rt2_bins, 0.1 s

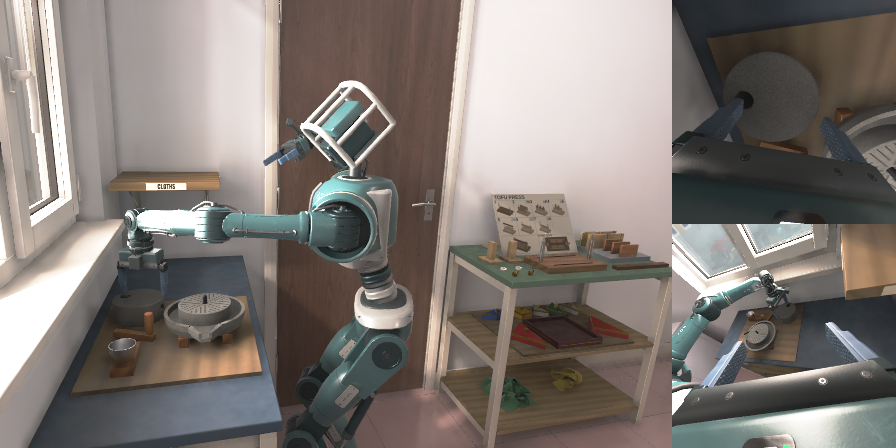R 314 -213 446, 65 61 -46, 61 -77 -16, 110. L 617 144 99, 0 0 -100, -100 -1 0, 108. Base. Camera -10 1323 624, 7 -97 -24, -100 -8 4

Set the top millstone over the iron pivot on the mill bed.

0 128 128 128 128 128 128 0 128 128 126 128 128 128 5 128 128 128
